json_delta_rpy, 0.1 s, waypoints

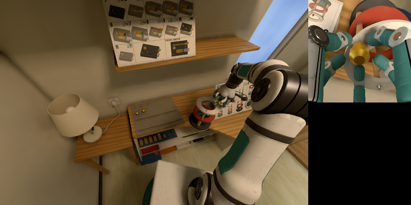R 604 -139 239, 0 0 -100, 9 100 0, 44, tips 0 -30 146, 29 -9 146, 18 25 146, -18 24 147, -29 -9 147. Camera 19 202 817, 64 13 -75, 20 -98 0

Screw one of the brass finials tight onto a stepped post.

{"arm": {"position": {"x": 0.0, "y": 0.3, "z": 0.7}, "rotation": {"roll": -0.1, "pitch": 0.1, "yaw": 37.5}, "grip": 0.22, "thumb": {"thumb_x": 0.0, "thumb_y": 5.0, "thumb_z": 0.0}, "index": {"index_x": -3.9, "index_y": 1.0, "index_z": 0.0}, "middle": {"middle_x": -2.0, "middle_y": -4.0, "middle_z": 0.0}, "ring": {"ring_x": 3.1, "ring_y": -4.0, "ring_z": 0.0}, "little": {"little_x": 5.1, "little_y": 2.0, "little_z": 0.0}}}
